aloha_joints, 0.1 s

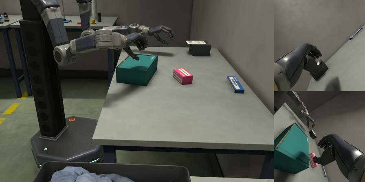R joints 30 33 -1 77 76 -99 -95, 541 -223 955, 47 44 -76, 6 85 53, 44, tips 15 17 125, 21 76 125, 4 76 125, -13 77 121, -28 79 109. L joints 2 8 13 86 77 -23 -87, 623 236 906, 80 -3 -60, -59 20 -79, 30, tips 15 -24 124, 21 -69 125, 4 -69 126, -12 -70 122, -27 -72 109. Torso joints 582. Base. Camera 793 -1307 1299, -21 88 -44, 97 24 1
[0.028, 0.141, 0.222, 1.506, 1.351, -0.402, -1.511, 0.31, 0.015, -0.024, 0.124, 0.021, -0.069, 0.125, 0.004, -0.069, 0.126, -0.012, -0.070, 0.122, -0.027, -0.072, 0.109, 0.516, 0.571, -0.009, 1.344, 1.320, -1.722, -1.659, 0.46, 0.015, 0.017, 0.125, 0.021, 0.076, 0.125, 0.004, 0.076, 0.125, -0.013, 0.077, 0.121, -0.028, 0.079, 0.109, 0.582, 0.000, 0.000, 0.000]

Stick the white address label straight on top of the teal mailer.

[0.015, 0.216, 0.238, 1.375, 1.525, -0.245, -1.664, 0.31, 0.015, -0.024, 0.124, 0.021, -0.069, 0.125, 0.004, -0.070, 0.125, -0.013, -0.069, 0.122, -0.027, -0.072, 0.109, 0.516, 0.571, -0.009, 1.344, 1.320, -1.722, -1.659, 0.46, 0.015, 0.017, 0.125, 0.021, 0.077, 0.125, 0.004, 0.076, 0.125, -0.013, 0.077, 0.121, -0.028, 0.079, 0.109, 0.582, 0.000, 0.000, 0.000]
